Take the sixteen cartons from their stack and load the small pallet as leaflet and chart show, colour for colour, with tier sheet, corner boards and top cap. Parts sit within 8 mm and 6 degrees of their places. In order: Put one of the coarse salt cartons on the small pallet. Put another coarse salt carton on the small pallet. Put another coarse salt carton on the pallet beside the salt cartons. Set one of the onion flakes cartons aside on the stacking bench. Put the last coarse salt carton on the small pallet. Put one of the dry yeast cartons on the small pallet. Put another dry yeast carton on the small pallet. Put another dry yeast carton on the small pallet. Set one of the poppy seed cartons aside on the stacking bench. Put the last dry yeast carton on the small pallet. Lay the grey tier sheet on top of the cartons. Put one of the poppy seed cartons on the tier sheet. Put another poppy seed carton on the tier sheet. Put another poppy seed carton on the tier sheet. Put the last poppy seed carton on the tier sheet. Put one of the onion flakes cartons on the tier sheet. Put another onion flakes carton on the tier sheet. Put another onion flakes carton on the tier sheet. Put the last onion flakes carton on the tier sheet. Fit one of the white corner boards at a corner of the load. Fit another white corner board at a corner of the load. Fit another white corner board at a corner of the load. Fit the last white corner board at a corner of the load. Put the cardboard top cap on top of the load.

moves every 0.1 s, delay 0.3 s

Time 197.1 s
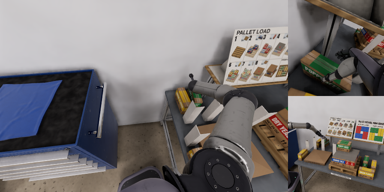C552 R599664389502589546600500494074t513496605i518583606m503582605r489583602e577582310 E477553

hold
hold
hold
R498501500t500504500i500497500m500496500r500496500
R498502501500501499500t500511500i500490500m500488500r500489500
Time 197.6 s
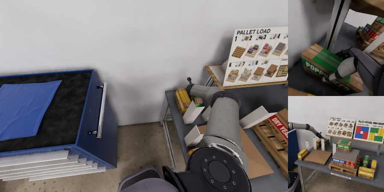C552 R599671390502589546600500494074t513496605i518583606m503582605r489583602e573586312 E477553

Rt500511500i500490500r500489500
Rt500510500i500491500m500489500r500489500
Rt499500500i500492500m500498500r500495500
R499499499t500513499i499496500m500496499r500499500
Rt502529495i499489499m500493498r500497499
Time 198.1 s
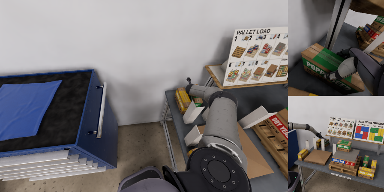C552 R599672391504589546600500493054t513505605i518572606m503572606r489572602e572587312 E477553

R498497499t503541490i499483498m500489498r500495499
R499487500i500481497
R498473501t503540488i500478496m501484497r501493500
R494456503t503539488i500477496m501484497
R490441505i500478496
R489431504500499500500t502537490i499480497m500486497e525471485
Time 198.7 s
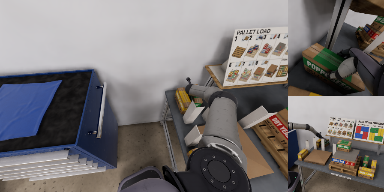C552 R599671391504589546600499493050t513509605i517571606m503571605r489572602e573585312 E477553

R488426501500498500500t502533492i499483497m500487497r500495499
R481427495500494500500t501528494i500486498m500489498
R471432489501489500500t501524496i500488499m501490499r500496500
R456446482501482500500t500521497i500489499m501491499r500497500
R443461477501477500500t500519498i500491500
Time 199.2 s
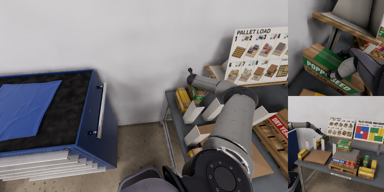C552 R595647392503589546600499494050t513508605i517571605m503571605r489571602e583574306 E477553

R432474472500472500500t500520497
R425482470500470500500t501529495i500486499m500489498r501496500
R421486468500468500500t502539490i500480497m500486497r501495500
R419487468500467500500t503540488i500479496r501494499
R419487467500467501500t503540488m501485497
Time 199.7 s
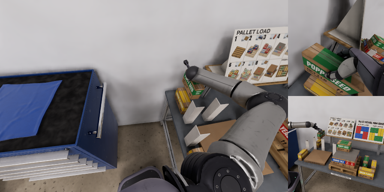C552 R576630385491589545598499521051t513507605i517571606m503571606r489571602e592571295 E477553

R418487467499466501500i500479496
R418488467499466500500t502538489i500480497
R418488468500466500500t501533492i500482498m501487498r500495500
R418488468500467500500t500527494i500486498m501489498r500496500
R419488468500467501500t500523496i500489499m500491498e483495521
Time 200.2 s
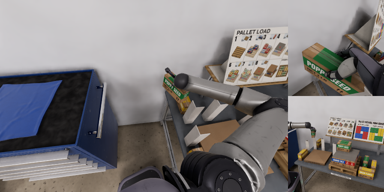C552 R543625372472589537579499562050t513508605i518571605m503571606r489571602e593571294 E477553

R418487468499467501500t500520497i500491499r500497500
R418488468499467500500t500519498i500492500m500492499
R418487468500467500500t501522497i500491499
R419487468500467500500t501528495i500487499m501490498r501496500
R422488469500468501500t503537490i500481497m501486497r501495499
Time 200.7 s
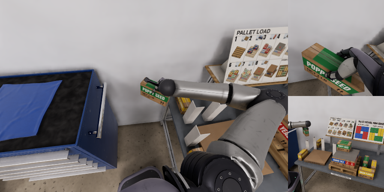C552 R511621360459589520543500590051t512507605i518571605m503571605r489571602e586568303 E477553

R428488471500470501500t503540489i500479497m501485497r501494499
R440490476500476501500t504542487i499478496m500484496
R454491482500482500500t503540488r500494500
R472494489500489500500t503537490i499481497m500485497r500495500
Rt502532493i500483498m501487498
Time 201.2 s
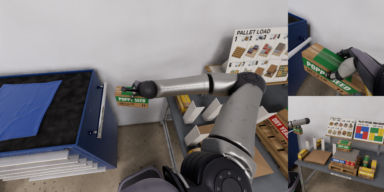C552 R480617347454589501501500600050t512508604i518570605m503571605r490571602e572562314 E477553

Rt501527495i500486499m501489498r500496500
Rt501523496i500489499m501490498r500497500
Rt501520497i500490499m501491498
Rt501519497i500491499r500498500
Rt501524497i500489499m500490498r500497500 B497501498
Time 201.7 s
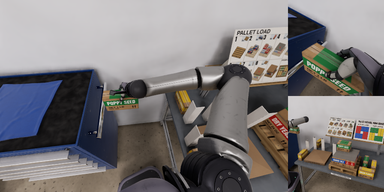C552 R470616344455589495488500599050t513508605i517571606m503571606r489571602e567560316 E477553

Rt502531494i500485498m500488498r501496499 B489502493
R500497497t502535492i500482498m500487497 B476505486
Rt503538490i500481497m501486497r501495499 B464507478
Rr500495500 B454510472
Rt503537490 B446512467
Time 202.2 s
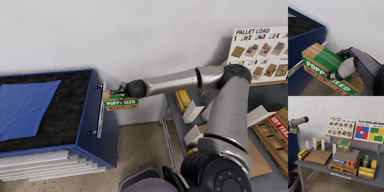C552 R471617343455589494488500599051t513507604i517570605m503570606r489571602e569560313 E477553

Rt502535491i500482497 B441513464
Rt502532493i500484498m500487497 B438514462
Rt502529494i500486498m500488497r500496500 B437514461
Rt501526496i500488499m501489498r500497500 B439514462
Rt501524496i500489499m501490498 B445512465
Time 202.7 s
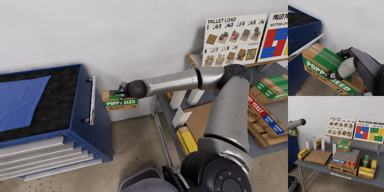C552 R470616343454589495488500599050t513508604i518570605m503570605r489571602e569560312 E477553

Rt501522497i500490499 B452511470
Rt501523496i500489499 B461508476
Rt501528495i500487499m500489498 B472506483
Rt502534493i500484498m500487498r501496499 B484503490
Rt503537491i499481497m501486497r501495499 B495500497
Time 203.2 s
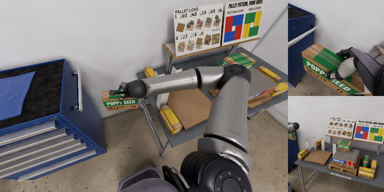C552 R470616344454589495488500599051t513507605i518570605m503570605r489571602e567561315 E477553

Rm501486497 B500496501
Rt502536491i500482497 B500492502
Rt502535492 B498488502
Rt502533492i500484498m500487497 B496483502
Rt502531493i499485498m500488497r500496500 B495479502
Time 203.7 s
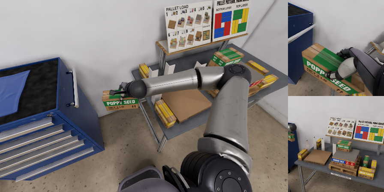C552 R471616343455589495488500599050t513507605i517570605m503570606r489570602e568560316 E477553

Rt502529495i499487499 B495475503
Rt501527495m501489498 B495470504
Rt501526496i500488499r500497500 B494466505
B493463505
Rt501527496i500487499 B492459506
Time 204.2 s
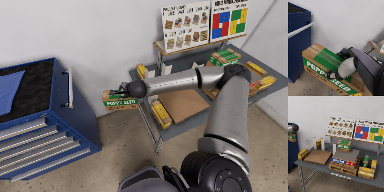C552 R471616344455589495488500599050t513507605i517570605m503570605r489570602e569560317 E477553

Rt501529495 B491455506
Rt502533493i500484498m501488497r500496500 B490452506
Rt502537491i500482497m501486497 B490448507
Rt502538490i500480497r501495499 B490445508
B489442508
